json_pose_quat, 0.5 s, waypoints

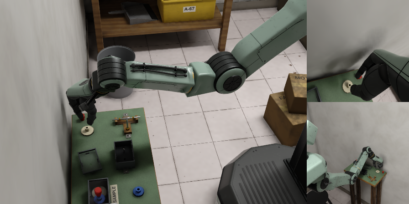R 822 -16 69, -1 0 -100, 61 -79 -1, 11, tips 19 35 148, 21 77 150, 8 53 90, -14 49 80. Base. Camera 784 837 932, -15 -70 -69, -98 21 0
{"arm": {"position": [0.822, -0.016, 0.069], "rotation": [0.003, -0.946, -0.324, 0.002], "gripper": 0.011, "thumb": [0.019, 0.035, 0.148], "index": [0.021, 0.077, 0.150], "middle": [0.008, 0.053, 0.090], "ring": [-0.014, 0.049, 0.080]}, "base": [0.000, 0.000, 0.000]}

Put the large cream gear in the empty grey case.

{"arm": {"position": [0.823, -0.018, 0.025], "rotation": [-0.001, -0.949, -0.314, -0.001], "index": [0.020, 0.077, 0.150], "middle": [0.008, 0.052, 0.090]}}
